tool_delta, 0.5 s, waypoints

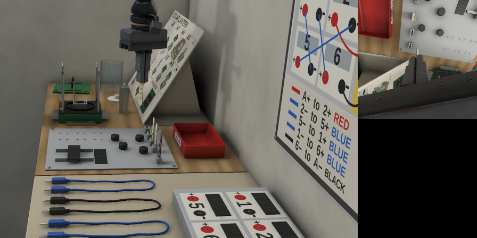R -69 325 1293, 1 100 0, -79 0 -62, 2. Base. Camera 1283, 2 31 95, 100 -7 0

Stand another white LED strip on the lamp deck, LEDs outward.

R428517458500500391498 B500500500
